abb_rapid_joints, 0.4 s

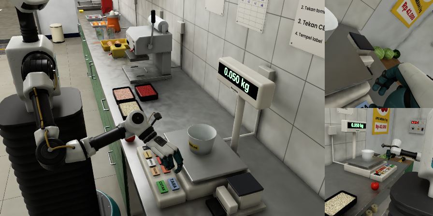R joints -3 53 108 3 -77 72, 438 -554 125, 17 -22 -96, 56 -78 28, 23, tips 15 28 124, 24 66 126, 7 66 125, -10 41 66, -21 39 59. Torso joints 390. Camera 154 -1272 819, 28 82 -49, 95 -32 0
MoveAbsJ [-3.1,52.8,107.9,3.2,-76.9,71.6], vmax, fine, tool0;
g_MoveTo 22.9;
Set_thumb [15.1,28.0,124.5];
Set_index [24.0,66.2,125.5];
Set_middle [6.5,65.6,125.1];
Set_ring [-9.7,40.5,65.5];
Set_little [-21.4,38.8,59.2];
Set_torso [389.5];

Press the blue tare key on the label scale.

MoveAbsJ [-0.8,45.1,102.3,-4.0,-77.2,70.9], vmax, fine, tool0;
g_MoveTo 23.1;
Set_thumb [15.1,27.3,124.4];
Set_index [23.9,67.1,125.7];
Set_middle [6.5,65.3,125.4];
Set_ring [-9.8,41.2,65.0];
Set_little [-20.9,38.9,59.1];
